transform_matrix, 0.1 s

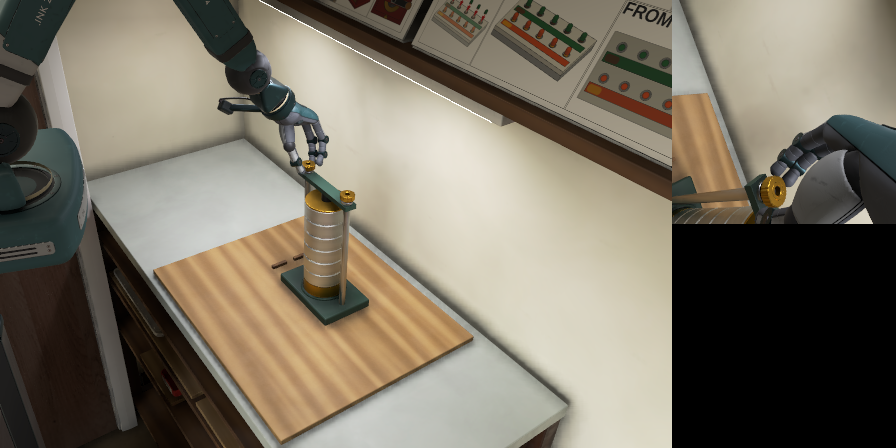R 552 132 292, 15 -25 -96, 80 61 -3, 32, tips 15 23 124, 24 70 125, 7 70 125. Base. Camera 242 -935 928, 27 77 -57, 95 -31 3
matrix: -0.587 0.795 0.151 0.552 0.755 0.605 -0.251 0.132 -0.291 -0.034 -0.956 0.292; gripper: 0.032; thumb: 0.015 0.023 0.124; index: 0.024 0.070 0.125; middle: 0.007 0.070 0.125
base: 0.000 0.000 0.000

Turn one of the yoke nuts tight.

matrix: -0.586 0.796 0.150 0.553 0.756 0.604 -0.251 0.133 -0.291 -0.034 -0.956 0.292; gripper: 0.024; thumb: 0.015 0.027 0.124; index: 0.024 0.065 0.125; middle: 0.007 0.067 0.125
